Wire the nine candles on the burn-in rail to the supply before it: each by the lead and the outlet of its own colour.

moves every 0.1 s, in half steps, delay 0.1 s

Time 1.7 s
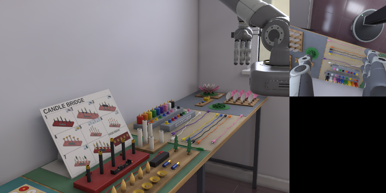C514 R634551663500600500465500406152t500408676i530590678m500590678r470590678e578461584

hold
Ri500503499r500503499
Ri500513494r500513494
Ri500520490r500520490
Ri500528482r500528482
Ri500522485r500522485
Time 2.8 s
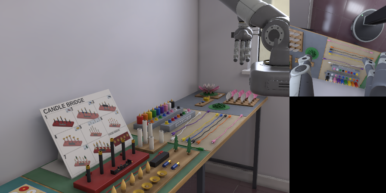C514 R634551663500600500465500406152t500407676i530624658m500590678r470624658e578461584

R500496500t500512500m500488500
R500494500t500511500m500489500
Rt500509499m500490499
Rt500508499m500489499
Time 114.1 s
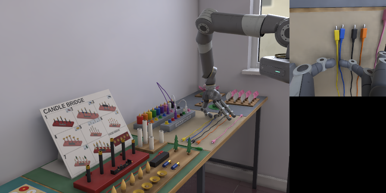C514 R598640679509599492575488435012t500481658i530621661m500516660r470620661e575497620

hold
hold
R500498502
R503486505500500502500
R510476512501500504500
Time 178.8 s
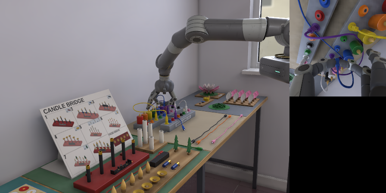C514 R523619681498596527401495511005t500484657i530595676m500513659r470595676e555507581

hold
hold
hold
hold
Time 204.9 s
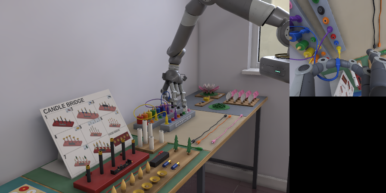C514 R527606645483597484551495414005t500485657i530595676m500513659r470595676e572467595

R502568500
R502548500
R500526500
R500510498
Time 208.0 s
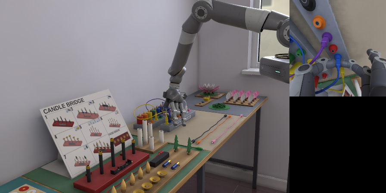C514 R527629645481597484551496414006t500485657i530598675m500514659r470598675e568483603

R502498500i500516489m500506501r500515489
R500494500t500495501i500511491m500505501r500508493
R498490500t500497501r500505495
R500490500t500499501m500500501
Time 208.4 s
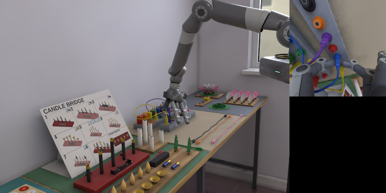C514 R528628645481597484551496414016t500480657i530622660m500519660r470621660e568483603

Ri500503497m500499500
R500498500t500501500i500504496
hold
hold
Rt500505500i500503497m500495500
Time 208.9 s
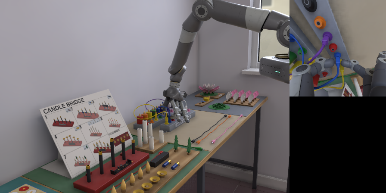C514 R528627645481597484551496414017t500479658i530622659m500519660r470624657e568482602

hold
Rm500495500
Rt500504500i500503497m500499500
Rt500503498i500503498m500493496r500499501
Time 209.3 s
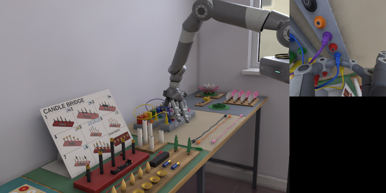C514 R528627645481597484551496414009t500483658i530621660m500515661r470624657e568482602

Rt500511493i500499500m500481488r500497503
Rt500517488i500496503m500470479r500494505
Rt500519487i500492506m500469477r500492506
Ri500492506m500469478r500492506
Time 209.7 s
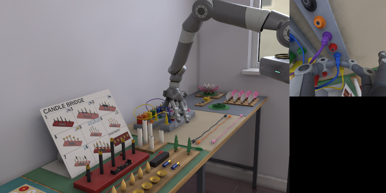C514 R528627645481597484551496414006t500484657i530619661m500513659r470621660e568482602

Ri500492506r500492506
Ri500492505r500492505
Rt500519488i500492505r500492505
R500500500i500492505r500492505
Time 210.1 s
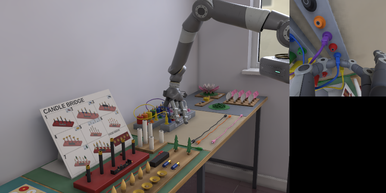C514 R528627645481597484551496414005t500485657i530609668m500513660r470611667e568482602

R500504500i500492505r500493504
R500510500i500492505r500493504
R500514500i500493504r500493504
R500514500
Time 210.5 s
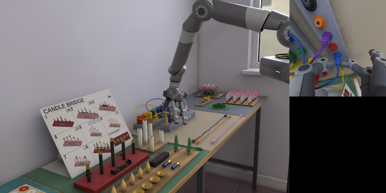C514 R527627645481597484551496414005t500485657i530600674m500513659r470602672e568482602

Ri500498501r500495503
Ri500499500r500495503
hold
hold
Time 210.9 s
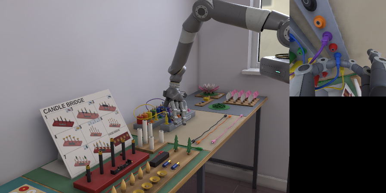C514 R527628645481597484551496414005t500485657i530597676m500514659r470596675e568482602

R502508500t500517490i500502499m500471481r500502499
R502502500t500508495i500513493m500484490r500514492
R500502500t500497500i500524485m500500499r500521488
Rt500493501i500522485m500507501r500522487
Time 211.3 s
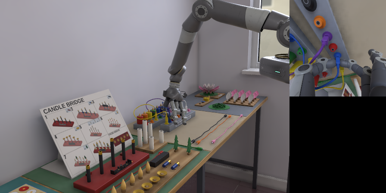C514 R527627645481597484551496414006t500484657i530603672m500513659r470602673e568482602

Rt500492501m500508501r500518487
Rt500493501i500508493m500507501
R500500500t500497500m500503500
Rr500505496
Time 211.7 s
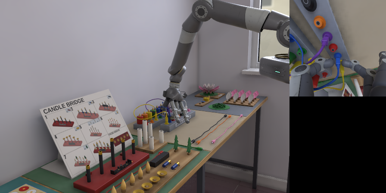C514 R527628645481597484551496414021t500477658i530622659m500521660r470621660e568482602

Rt500501500m500499500
Rr500503497
Re490506486
Re479516470
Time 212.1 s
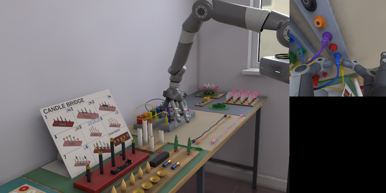C514 R528628645481597484551496414020t500477657i530624657m500521660r470625657e568482602

R500500498e476520463
Re476524463
Re476526461
Re478528464
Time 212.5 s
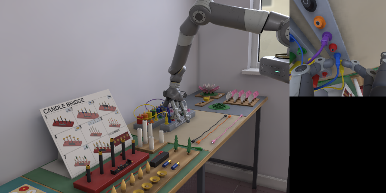C514 R528627645481597484551496414020t500478657i530624657m500520660r470625657e563486595

Re486520475
hold
hold
hold
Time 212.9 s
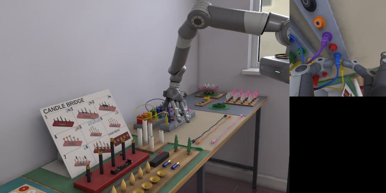C514 R528628645481597484551496414020t500478657i530624657m500520660r470625657e560490589

hold
R500482500
R502460502
R505438505506500503500
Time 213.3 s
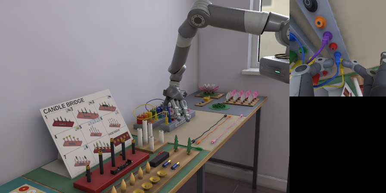C514 R528625645481597484551496414020t500478657i530624657m500520660r470625657e560489589

R507426505513500504500
R504428503531500511500
R500438500546500518500e508430404
R502448498548502516500e508446406
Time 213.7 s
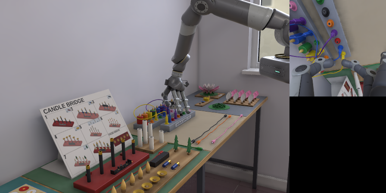C514 R528610647474597501551514415020t500478658i530624657m500520660r470625657e563475581

R504458501542504513500
R504466503536504512500
R504466501533504512500
R503442496529504509500
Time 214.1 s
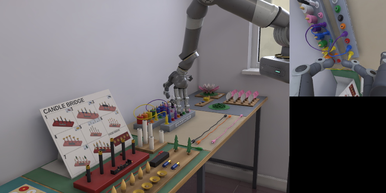C514 R529600647464589530546544423020t500478658i530624657m500520660r470625657e564466563

R503412492523502508500
R507400483513504504500
R513404472504508501500
R511432471498512498500
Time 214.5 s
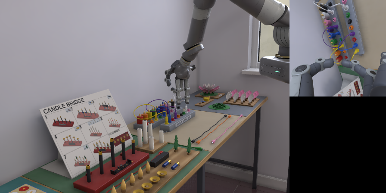C514 R530581645461582543541557429020t500478658i530624657m500520660r470625657e570458547

R505470481496514497500
R502494490496516497500
R503502492494516497500
R502498490496516497500e540456566
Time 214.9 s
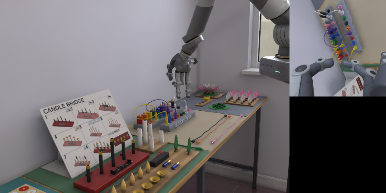C514 R532575641468583545534554423020t500478658i530624657m500520660r470625657e580445548

R501496494498516498500e548452587
R501494494496514497500e550458590
R504494490494514497500e539472569
R506496487494518497500e528484547
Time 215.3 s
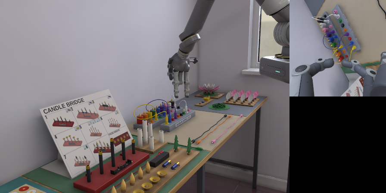C514 R532574639474585546525552418020t500478658i530624657m500520660r470625657e589436563

R509500473492534497500e520490540
R516506456485554495500e508498534
R519510448480566497500e498504522
R520514444480570497500
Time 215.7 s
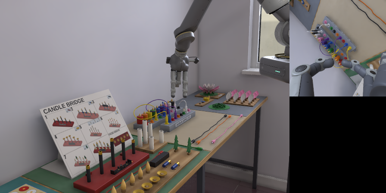C514 R535574632491589544499544410020t500478658i530624657m500520660r470625657e594434572

R519518446480568499500
R519524448480568501500
R518528452479568505500
R516530454481568507500
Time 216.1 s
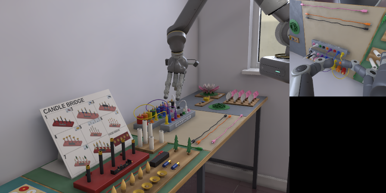C514 R540579620510595530453531418020t500478658i530624657m500520660r470625657e591436574

R518534456482570509500
R515538458484568511500
R517540460485566514500
R517542462487566514500
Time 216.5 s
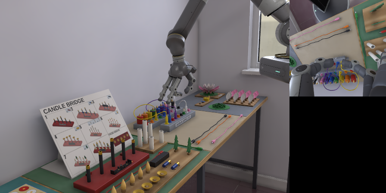C514 R543586609513599511415517450020t500478658i530624657m500520660r470625657e589439578

R517546462490568510500
R517554460495568507500
R517562460499568504500
R517564462500566502500
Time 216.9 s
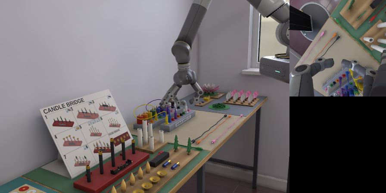C514 R547598600509600500400509500020t500478658i530624657m500520660r470625657e586442579

R516566466500568502500
R515568470500566502500
R515578474500546502500
R510590477500522502500
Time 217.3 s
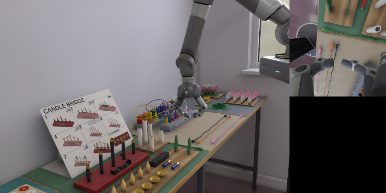C514 R550613593507600496413508548020t500478658i530624657m500520660r470625657e577450577

R507590483500508500500
R506582489
R503560494
R502538498
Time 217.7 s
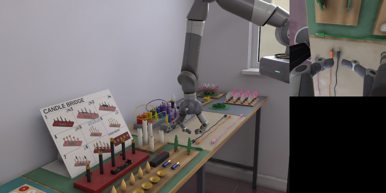C514 R552632589508600496416509554020t500478658i530624657m500520660r470625657e567465581

R500518500
hold
hold
hold
hold
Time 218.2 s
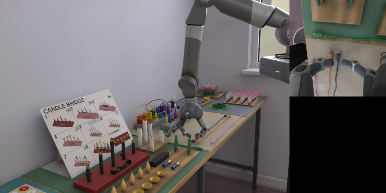C514 R552636590507600496416508553020t500478658i530624657m500520660r470625657e565470582

R496512499500504502500t500504500m500495500
R494522499500506502500
R496520499500504500500t500504500m500495500
R498510500t500504500m500495500
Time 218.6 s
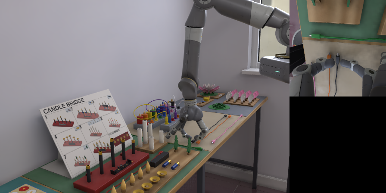C514 R551639589506600495417508556013t500480658i530624657m500517660r470625657e565472584

R500504500m500495500
R500502500t500503501m500495500
Rt500503501m500495500
R500502500502500502500t500499500m500499499
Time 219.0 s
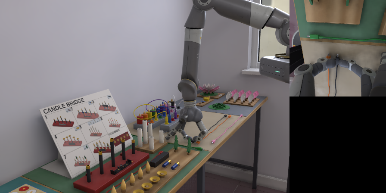C514 R551639589506600495417508556005t500484658i530624657m500512661r470625657e564474584

R498498502507500509500t500501498i500498502m500496497r500497502
R495494503511500516500t500503498i500493506m500494496r500493506
R488490508514500523500t500504497m500493496r500493506
R479488515516500523500i500492506r500492506
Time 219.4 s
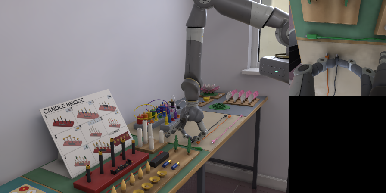C514 R550639590498600501417497556005t500483658i530621660m500511660r470621660e565472584

R470494519508500512500t500505497i500492506r500492506
R468506521498500498500i500492506m500493497r500492506
R475512518493500491500i500492505r500492505
R486510508492500488500i500492505r500492505
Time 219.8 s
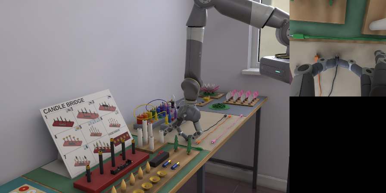C514 R544639594492600505418491556005t500483658i530612667m500511660r470612667e565472584

R496506501i500492505r500492505
R500502500498500498500i500492505r500492505
Ri500492504m500492496r500492504
Rr500493503
